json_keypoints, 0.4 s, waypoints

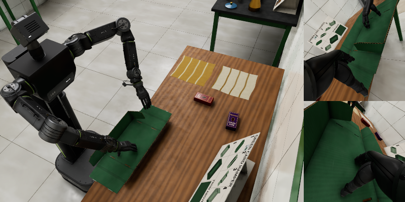R 526 -28 815, 0 -1 -100, 50 86 -1, 81, tips 13 -10 103, 17 89 104, 3 90 105, -10 90 102, -23 87 86. L 445 286 872, 7 2 -100, -84 54 -5, 81, tips 12 11 103, 17 -85 105, 3 -90 105, -10 -90 102, -23 -88 86. Base. Camera 1102 -529 2075, -38 54 -75, 85 52 -7
{"right": {"points": [526.6, -26.6, 935.0, 501.2, -71.0, 815.4, 551.8, 15.9, 814.6], "thumb": [12.9, -10.4, 103.3], "index": [17.5, 89.1, 104.2], "middle": [3.3, 89.8, 105.2], "ring": [-10.4, 89.8, 101.8], "little": [-23.1, 86.8, 86.3]}, "left": {"points": [436.8, 283.5, 992.2, 403.0, 313.1, 870.1, 487.3, 258.4, 874.9], "thumb": [12.2, 11.0, 103.0], "index": [17.2, -85.2, 105.4], "middle": [3.5, -89.7, 105.1], "ring": [-10.4, -89.9, 102.2], "little": [-23.4, -87.9, 85.7]}, "base": [0.0, 0.0, 0.000]}

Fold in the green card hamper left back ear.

{"right": {"points": [527.9, -25.4, 930.8, 501.0, -71.4, 812.1, 551.7, 15.4, 809.5], "thumb": [13.0, -10.4, 103.6], "index": [17.4, 88.6, 104.9], "middle": [3.2, 93.1, 105.7], "ring": [-10.4, 90.2, 102.2], "little": [-23.3, 88.2, 86.0]}, "left": {"points": [623.6, 272.6, 1013.7, 537.8, 284.6, 916.7, 630.7, 264.1, 884.0], "thumb": [12.2, 10.9, 103.1], "index": [17.4, -88.0, 104.5], "middle": [3.4, -90.4, 105.0], "ring": [-10.5, -90.1, 102.1], "little": [-23.9, -88.5, 85.0]}}
